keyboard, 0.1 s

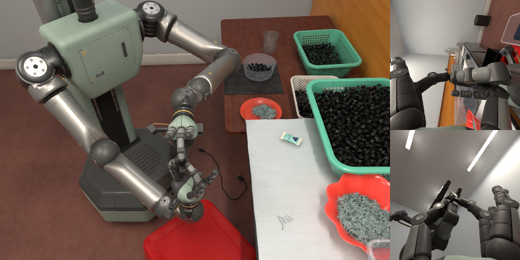R -64 612 479, -1 -100 -4, 78 2 -63, 14, tips 0 -17 144, 23 78 145, 0 14 147, -23 78 145. L -67 602 471, 0 2 -100, 0 100 2, 18, tips 0 19 129, 23 -97 134, 0 -17 131, -23 -99 133. Camera 813, -4 72 70, 100 6 0

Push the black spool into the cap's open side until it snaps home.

R> x14 L> x5
